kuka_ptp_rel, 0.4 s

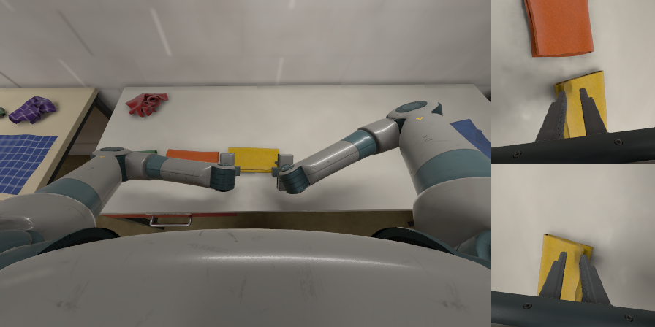R joints 68 31 -123 133 13 -91 29, 460 -141 873, 57 -1 -82, -82 1 -57, 24. L joints 47 26 -95 128 9 -100 6, 466 64 872, 57 -1 -82, 82 -1 57, 24. Torso joints 841. Base. Head 0 62. Camera 119 0 1547, 47 0 -88, 0 -100 0

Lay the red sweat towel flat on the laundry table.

R: PTP_REL {A1 4.69, A2 2.17, A3 2.18, A4 4.19, A5 6.68, A6 1.01, A7 -0.99}
L: PTP_REL {A1 2.12, A2 0.92, A3 3.70, A4 2.71, A5 5.88, A6 -1.93, A7 1.13}
